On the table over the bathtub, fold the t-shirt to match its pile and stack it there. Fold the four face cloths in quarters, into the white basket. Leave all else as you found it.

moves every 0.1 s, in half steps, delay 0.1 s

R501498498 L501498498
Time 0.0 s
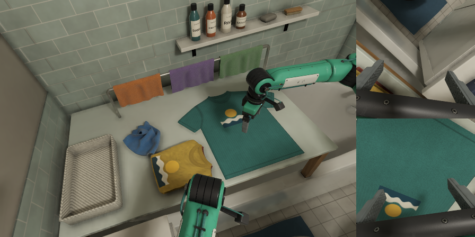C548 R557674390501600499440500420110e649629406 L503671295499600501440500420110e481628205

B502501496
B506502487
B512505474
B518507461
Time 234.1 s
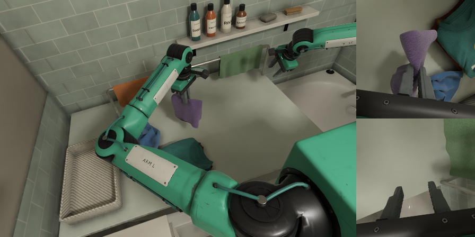C548 R596663457478590537478458588044e691590399 L486649405501600500450500414008e442616325

L412492457500478500500e465490438
L412492457500478500500e468490439
L412494457499480502500
L410492461499480502500
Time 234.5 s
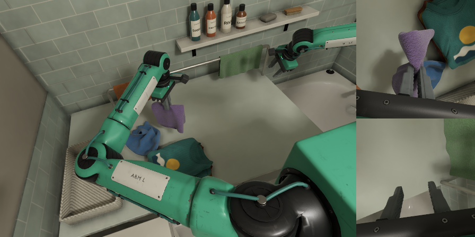C548 R596663457478590537478458588044e691590399 L467648396501600500464500407008e434614311

L410494461500478500500
L412496462500478500500
L411496464500480500500
L410496465499480502500
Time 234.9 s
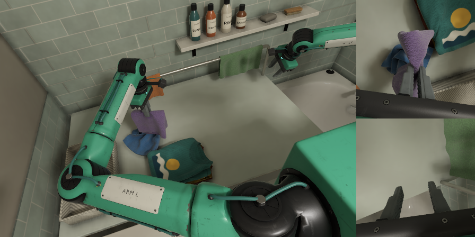C548 R595663457478590537478458588044e691590399 L447647389501600500479500402008e430612299

L408498466501478503500
L409498467501476503500e492488465
L409498469500476500500
L409498469500478500500
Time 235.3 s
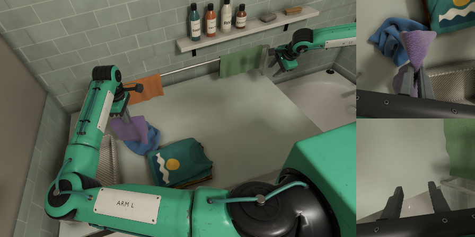C548 R595663457478590537478458588044e691590399 L426647382501600500496500400008e428610290

L409500469499478502500
L409500469499478502500
L409500469501478503500
L410500470501476503500
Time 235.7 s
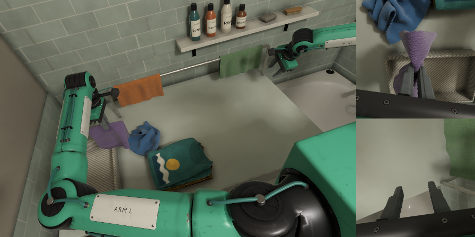C548 R595663457478590537478458588044e691590399 L403648375501600500514500401008e427610287

L410500472500476500500
L412500475500478500500e502490514
L430500479501484503500
L454498485501488503500
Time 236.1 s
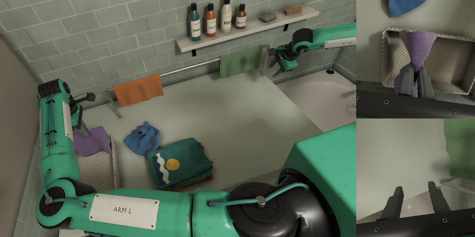C548 R595663457478590537477458588044e691590399 L387649371501600500527500404008e427608288

L479498493
hold
hold
hold
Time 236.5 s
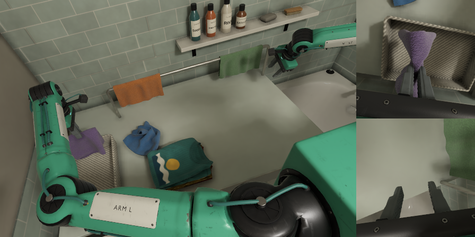C548 R595663457478590537478458588044e691590399 L384649370501600500530500404008e428608289

hold
hold
L504496500
L506496501
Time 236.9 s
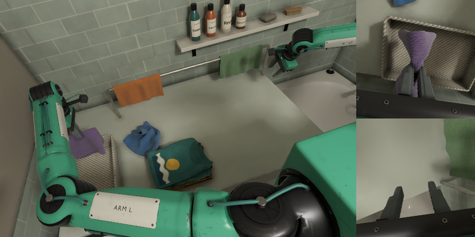C548 R595663457478590537478458588044e691590399 L384649370501600500530500404008e428608289

hold
hold
hold
hold
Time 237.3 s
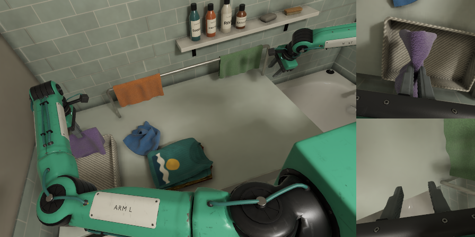C548 R595663457478590537478458588044e691590399 L384649371501600500529500404008e428608289

hold
hold
hold
hold
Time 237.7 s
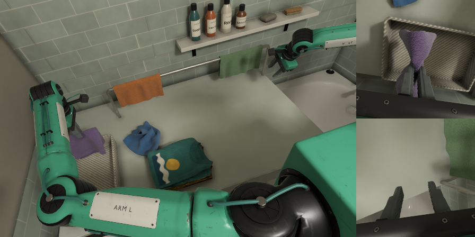C548 R595663457478590537478458588044e691590399 L384649371501600500530500404008e428608289

hold
hold
hold
hold
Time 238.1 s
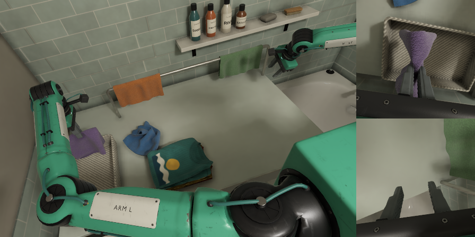C548 R595663457478590537478458588044e691590399 L384649371501600500530500404008e428608289

hold
hold
hold
L503498499
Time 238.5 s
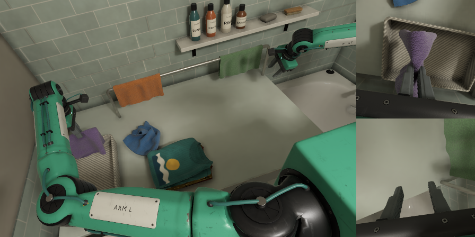C548 R595663457478590537478458588044e691590399 L384649371501600500530500404008e428608289

L494504504507498503500
L483510508515498505500
L473518510523498508500
L470526513528500511500
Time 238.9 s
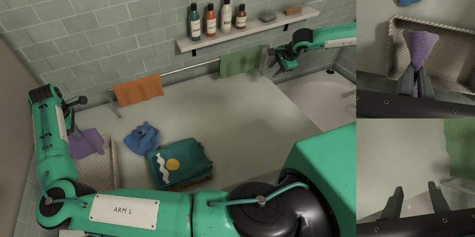C548 R595663457478590537478458588044e691590399 L381652372497599510530510405008e427609286

L473530510532500512500
L482532505533500511500
L489534499533498511500
L495534496533498511500
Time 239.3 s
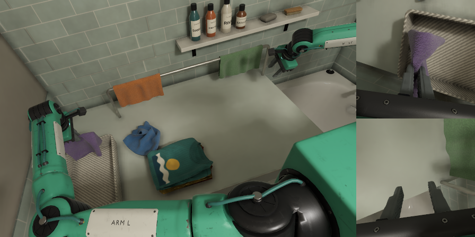C548 R595663457478590537478458588044e691590399 L376659374490594532529534410008e427612274

L501536494533500511500
L502538492530500512500
L503530493524500509500
L503518493517500506500
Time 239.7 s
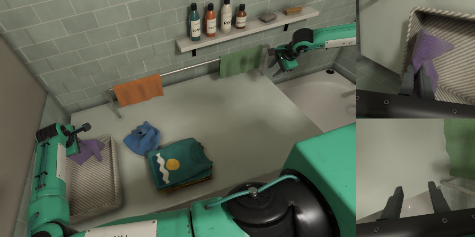C548 R595663457478590537478458588044e691590399 L375667373483584551526554420008e427611262

L503508497
L503500499
hold
hold
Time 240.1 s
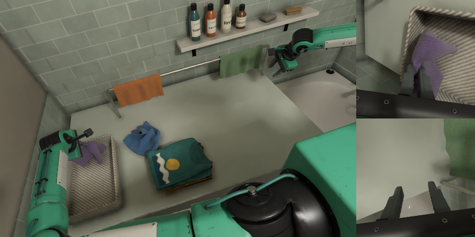C548 R595663457478590537478458588044e691590399 L375669373482582554525557422008e427611260

L503496497502502501500
hold
hold
hold
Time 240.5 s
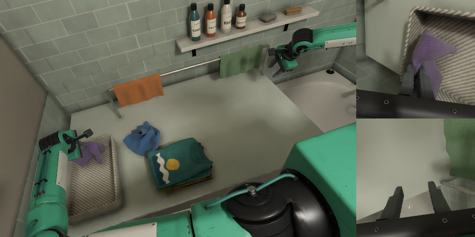C548 R595663457478590537477458588044e691590399 L375669372483582554524557422008e427610260

hold
hold
hold
hold
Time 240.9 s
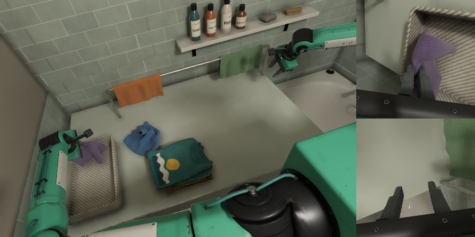C548 R595663457478590537478458588044e691590399 L375669373483582554524557422008e427610260

hold
hold
hold
hold
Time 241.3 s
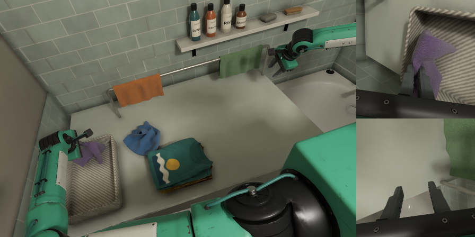C548 R595663457478590537478458588044e691590399 L375669373483582554524557422008e427610260

hold
hold
hold
hold
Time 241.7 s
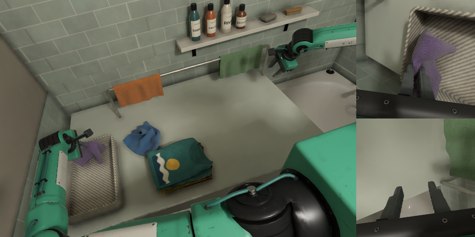C548 R595663457478590537478458588044e691590399 L375669373483582554524557422008e427610260

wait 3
L503506497502500501500
L503514493504500502500
L505522489506500501500
L507528485506500501500
L506530483505500503500
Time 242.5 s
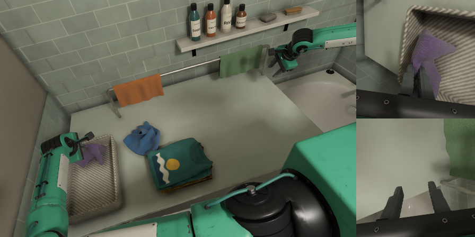C548 R595663457478590537478458588044e691590399 L376673371483581557524559423008e428610258

L507530481505500503500
L509530480505502503500
L510530478
L508526477504500502500
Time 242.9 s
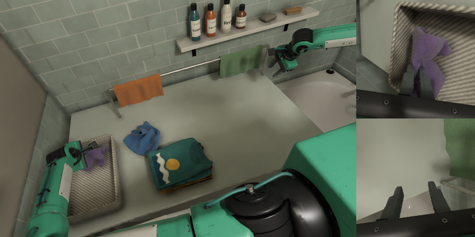C548 R595663457478590537478458588044e691590399 L377681367482578559523562425008e428609255

L509524476
L512526475504500500500
L512524475
L511524472502500501500
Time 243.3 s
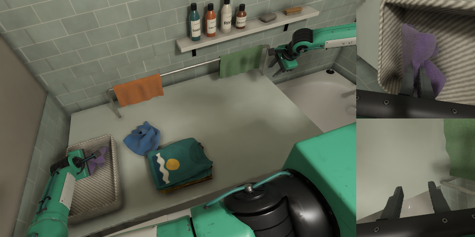C548 R595663457478590537478458588044e691590399 L379688362482577561523564427008e429608252

L511522472
L512522470502500501500
L512522470
L512520470
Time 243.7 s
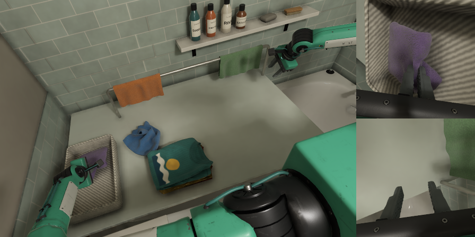C548 R595663457478590537478458588044e691590399 L380693356481577562523564427008e429606249

L512518470
L510514474
L508508482
L504502491
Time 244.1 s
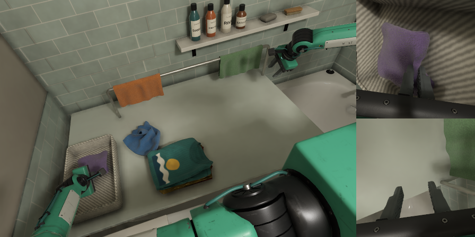C548 R595663457478590537478458588044e691590399 L382697350481576562523565427008e430604247

hold
hold
L503498499
L502496501498500499500
L499482511492500498500
